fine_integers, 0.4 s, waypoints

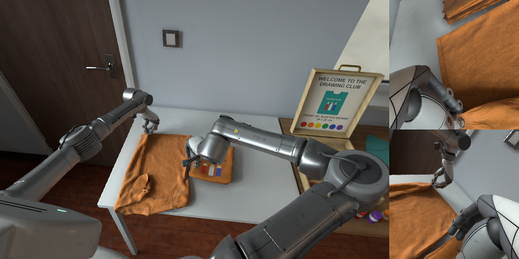R 547 -171 191, 8 4 -100, 89 45 9, 41, tips 14 22 134, 25 79 136, 6 80 135, -11 80 131. L 808 102 39, -10 28 -95, -33 90 30, 0, tips 17 -43 134, 27 -54 136, 6 -55 136, -11 -51 132. Base. Camera 25 -223 863, 71 7 -70, 13 -99 4
54692,-17128,19139,16233,26347,1208,4132,1384,2186,13426,2452,7925,13597,628,7952,13541,-1119,7991,13118,80787,10192,3862,5311,-30109,-4662,0,1729,-4317,13444,2710,-5401,13570,620,-5456,13614,-1120,-5126,13170,0,0,0

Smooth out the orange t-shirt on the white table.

54695,-17170,19129,16232,26348,1203,4128,1383,2197,13426,2449,7922,13599,627,7957,13538,-1117,7996,13115,80707,10028,3715,5326,-30154,-4589,0,2129,-7510,11942,1960,-3488,12654,558,-4395,13059,-1121,-5159,13169,-15,11,2
